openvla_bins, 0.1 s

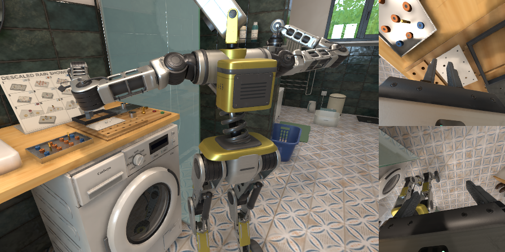R 431 -289 1040, 2 93 37, 97 -11 23, 110. L -462 -49 921, 2 93 36, -15 -36 92, 24. Base. Camera 1257, -2 -93 -37

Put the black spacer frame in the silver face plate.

128 128 128 128 128 128 255 127 124 139 128 114 123 57 128 128 128
